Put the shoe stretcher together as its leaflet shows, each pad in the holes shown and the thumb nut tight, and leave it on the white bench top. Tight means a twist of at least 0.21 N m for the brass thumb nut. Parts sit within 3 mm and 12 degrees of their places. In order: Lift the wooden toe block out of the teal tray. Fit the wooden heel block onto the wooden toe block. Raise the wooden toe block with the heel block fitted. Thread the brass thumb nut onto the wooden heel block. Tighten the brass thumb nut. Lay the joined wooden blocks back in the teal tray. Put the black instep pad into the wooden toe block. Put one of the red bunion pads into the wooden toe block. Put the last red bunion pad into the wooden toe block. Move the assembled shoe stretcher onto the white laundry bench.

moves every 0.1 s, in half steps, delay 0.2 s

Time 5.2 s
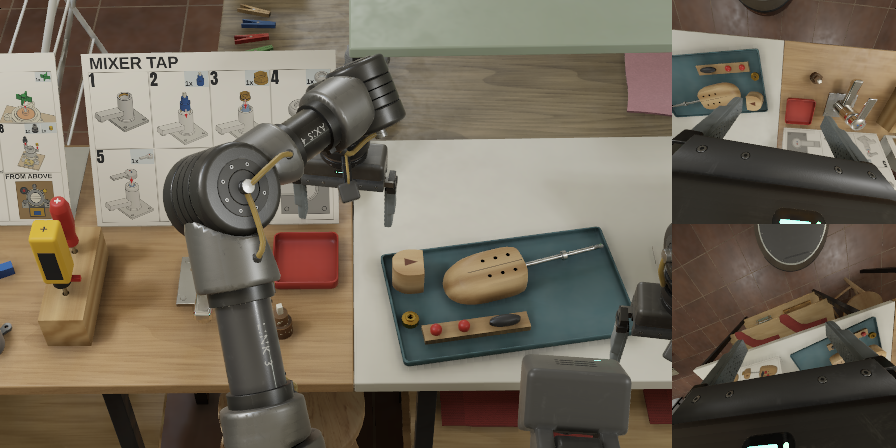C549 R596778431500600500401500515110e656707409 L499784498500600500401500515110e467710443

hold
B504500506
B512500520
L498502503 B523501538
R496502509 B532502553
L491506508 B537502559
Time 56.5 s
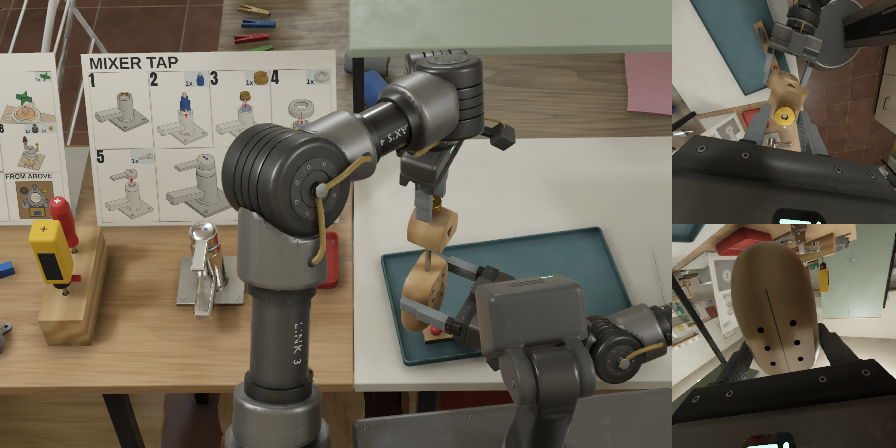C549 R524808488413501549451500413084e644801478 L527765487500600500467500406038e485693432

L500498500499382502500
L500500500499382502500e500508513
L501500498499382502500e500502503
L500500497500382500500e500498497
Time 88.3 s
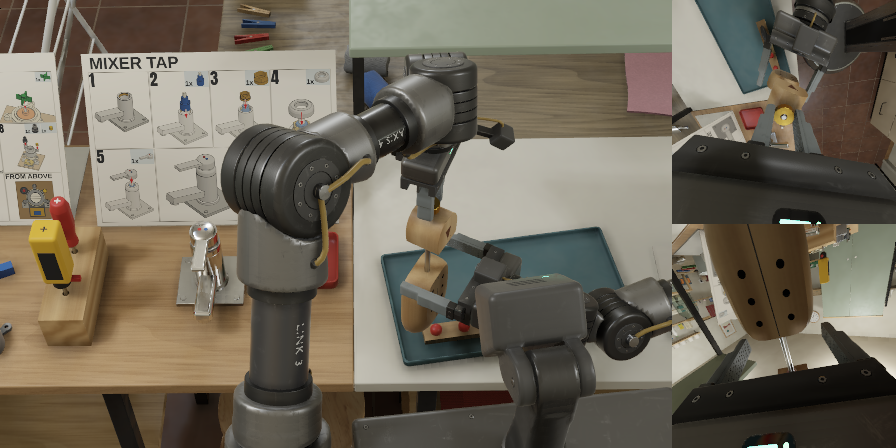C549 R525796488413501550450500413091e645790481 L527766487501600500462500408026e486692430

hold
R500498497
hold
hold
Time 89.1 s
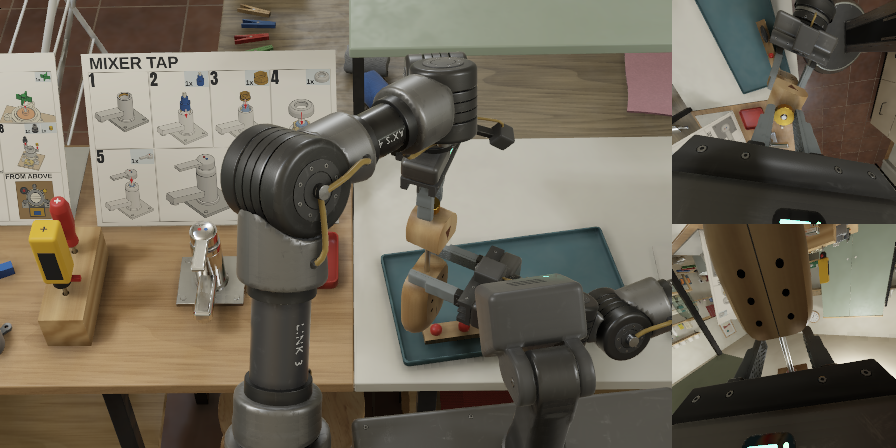C549 R525796488413501550450500413050e645790481 L527766487501600500462500408026e486692430

Re499496502
hold
hold
hold
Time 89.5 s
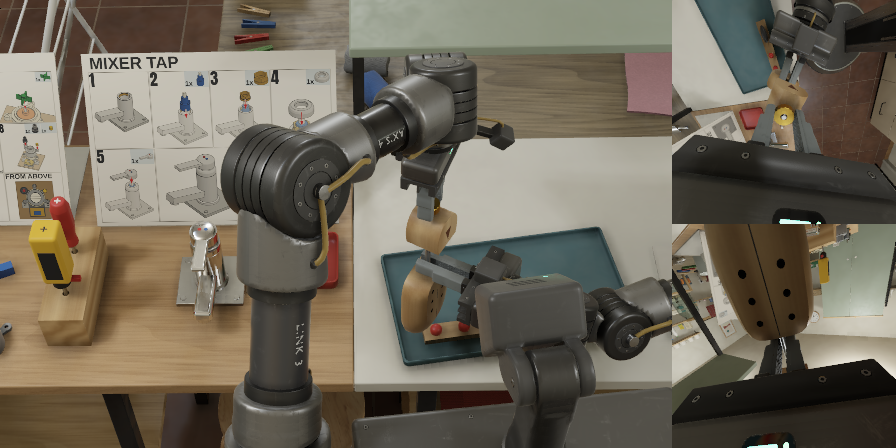C549 R525796488413502550450500413007e645790481 L527767487501600500462500408026e486692430

hold
L498496499500500500516
hold
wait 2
L501500498
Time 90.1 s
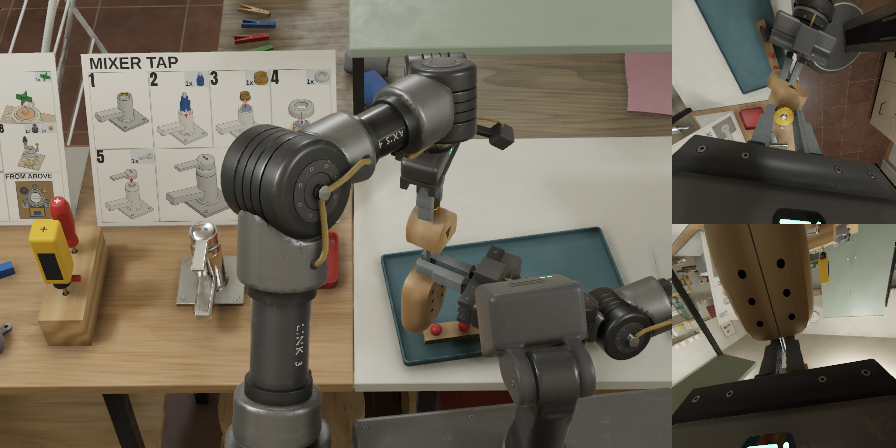C549 R525796488413502550450500413007e644789481 L527766487501600500462500408030e485692430

R500496500
L501492498
L501476498
L486464492
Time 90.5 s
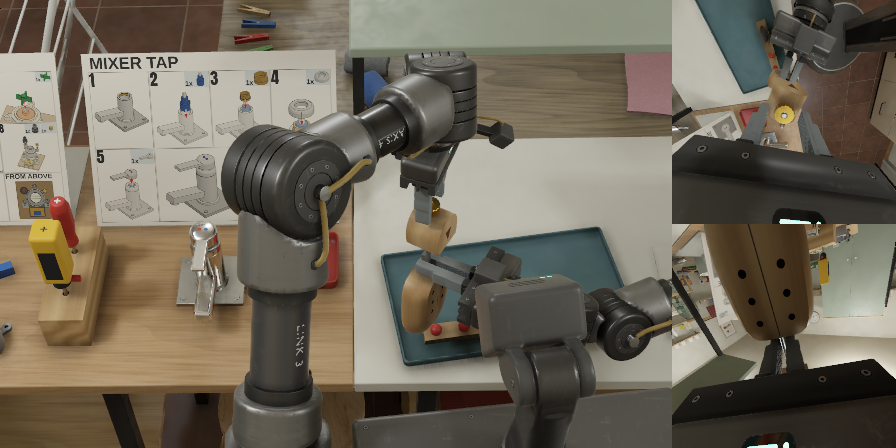C549 R525796488413502550450500413007e645789481 L527766487501600500462500408042e486692430

L464460481e474486481
R502502501500498493500 L433470466e434490486
R503512510498496476500 L403486453e399494485
R508520519495496459500e504322505 L391508452e386502483
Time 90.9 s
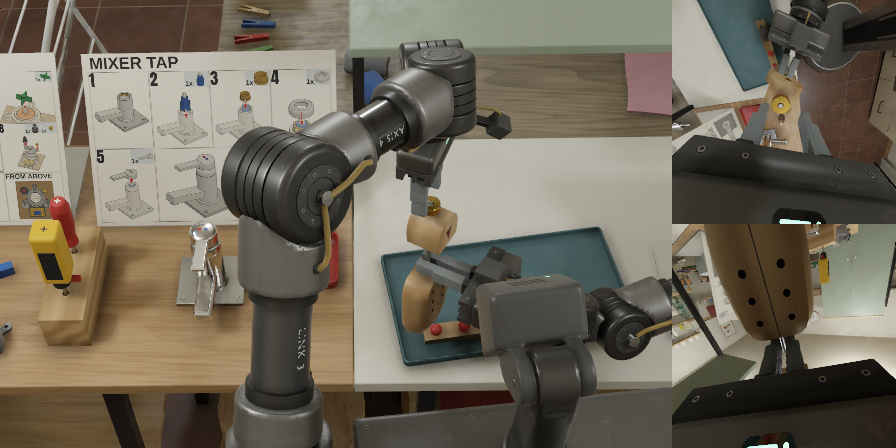C549 R525796488413502550450500413007e645789481 L524760485501600500462500408042e485690427

R515526526493494445500e493294492 L400528460e390514493
R525530531495494436500e474298478 L414542468e402524502
R534534538492492427500e451306466 L415558474
R542538541490488420500e428328459 L406572475
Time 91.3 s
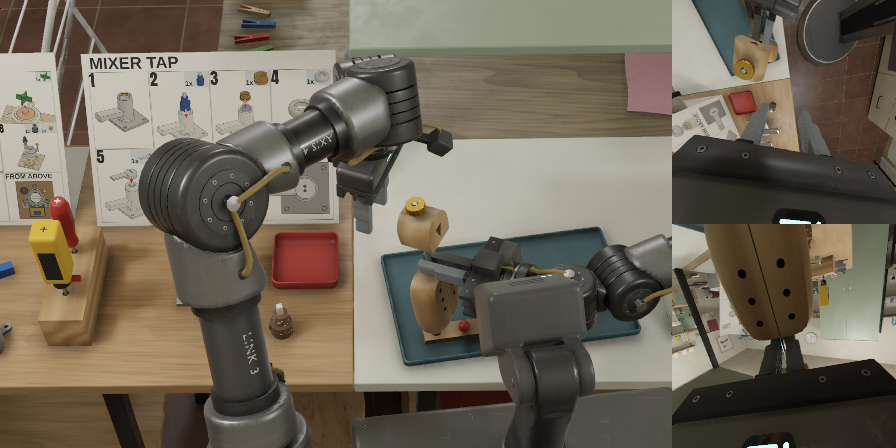C549 R526800491414524546455509411007e645762482 L505761477501600500462500408042e463690424

R543540542485482416500e418360459 L397580474
R543538539482478417500e407398468 L395582474
R543536537478474419500e396432480 L397582474e403554493
R545534536477470421500e380458488 L401580476e402566494
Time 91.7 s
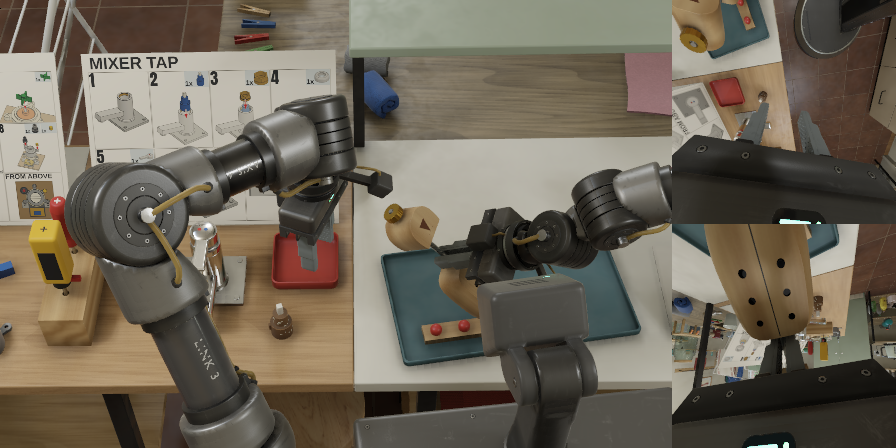C549 R534808499435567536472522407007e633728474 L487774472501600500462500408042e443697424

R545536536473468425500e374492501 L416568480
R542536534471468431500e371520509 L435552484
R537554530475476449500e399554525 L463528490
R530576527484484471500e438576536
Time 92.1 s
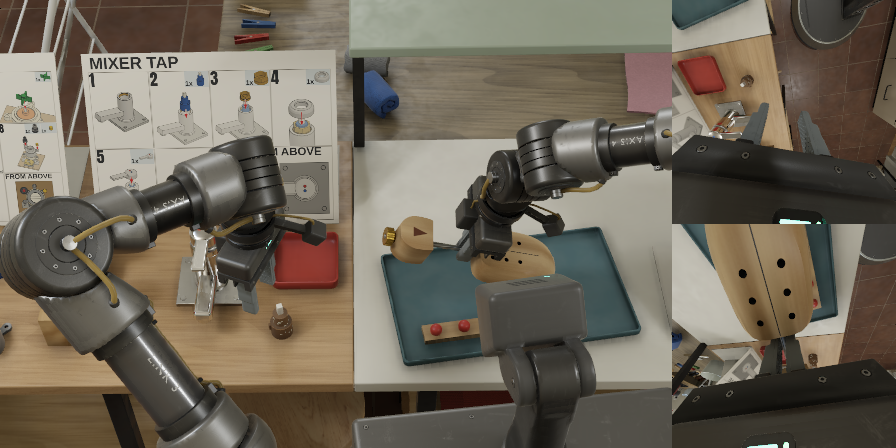C549 R543815506477596514501514401007e611719472 L467790467501600499462500408042e424709422

R529598529492492487500e478590543 L501500498
R525606531e498594543
R518598523e505586536
R508582513e507574528
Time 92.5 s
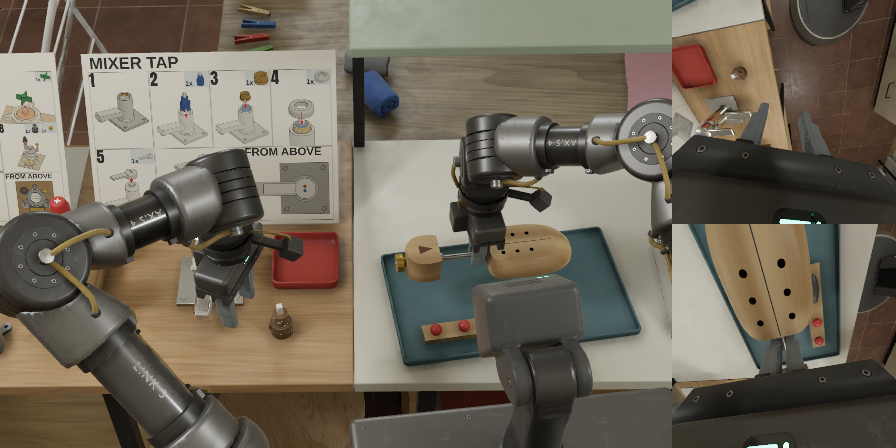C549 R550828513501600500514500401007e597732478 L462794466501600500462500408042e420712420

R502560504e506558519
R500540500e502538511
R501518498
R501506498 L503498500
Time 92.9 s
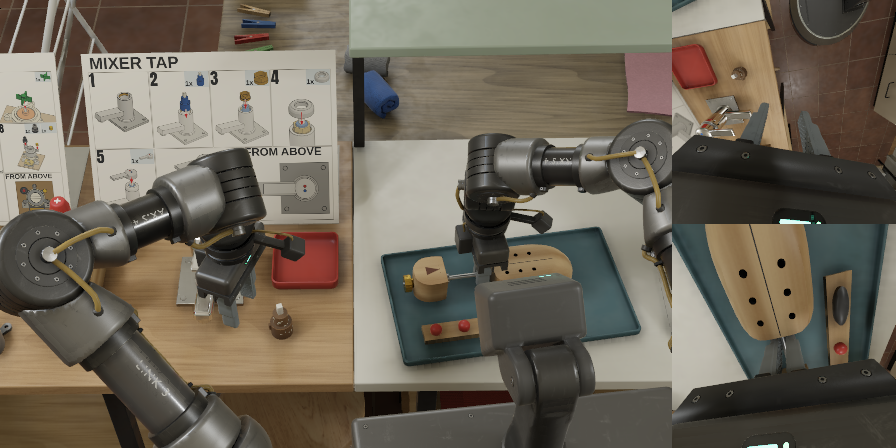C549 R552845516501600500514499401007e598747484 L462794466501600500462500408042e420712421

hold
hold
hold
hold
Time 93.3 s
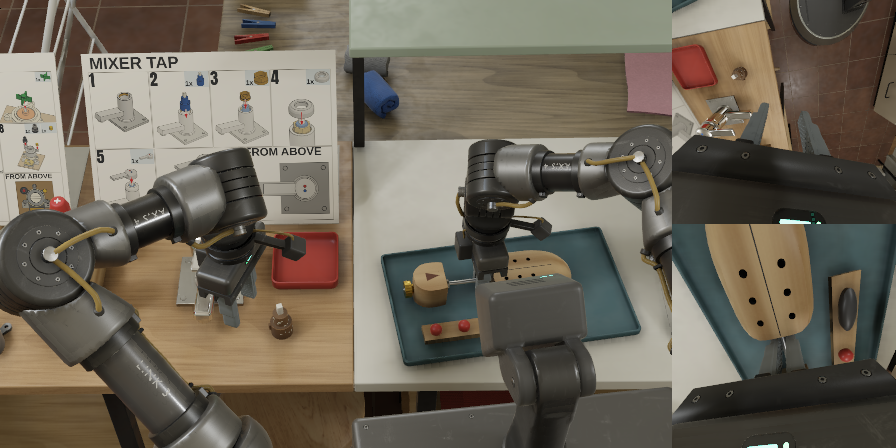C549 R553848516501600500515500401007e598749485 L463794466501600500462500408042e421712421

hold
R501496498
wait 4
R498498499
R496500499
R496502499
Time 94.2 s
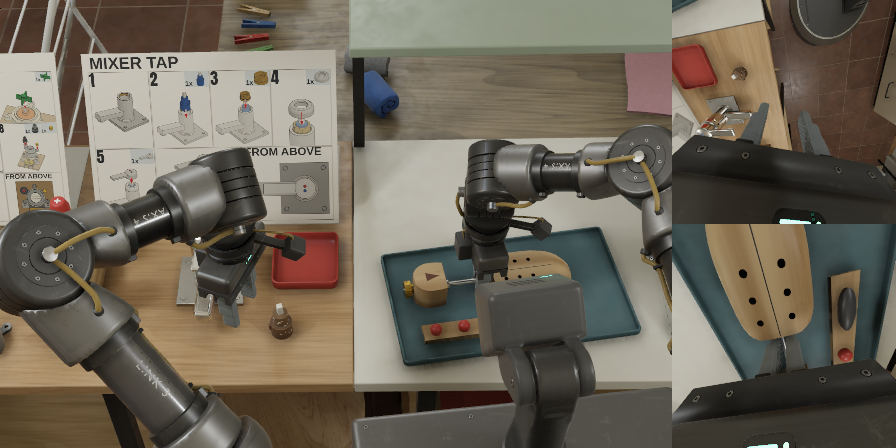C549 R553848516501600500515500401007e598749485 L463794466501600500462500408042e421712421

R496502499
hold
hold
hold
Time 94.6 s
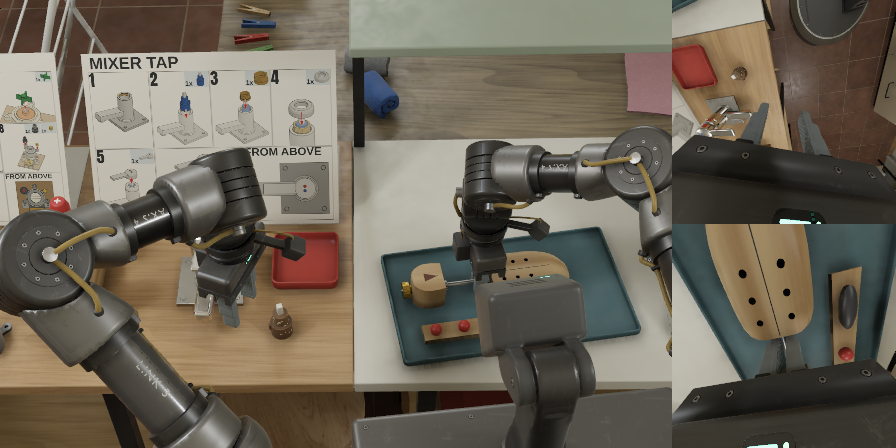C549 R552848516501600500515499401007e597750485 L463794466501600500462500408042e421712421

hold
hold
R500502500
R500504500
hold
hold
R500500500
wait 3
R500500500500500500523
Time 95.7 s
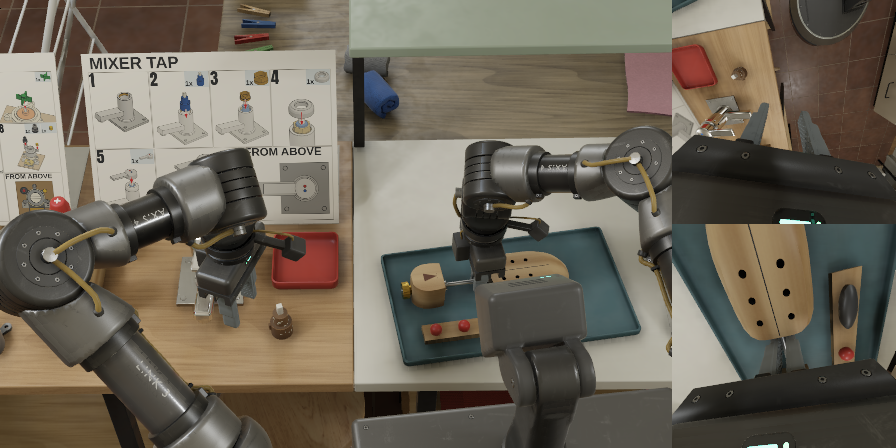C549 R552848516501600500515499401007e597750485 L463794466501600500462500408042e421712421

hold
hold
hold
hold
R500492500
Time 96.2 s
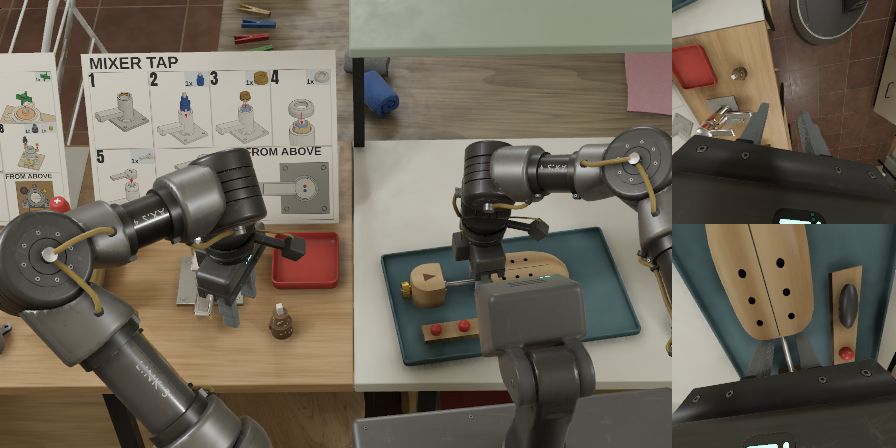C549 R552848516501600500515499401030e597750485 L463794466501600500462500408042e421712421

R500482500
R501456496
R506428489500500500503
R511416468
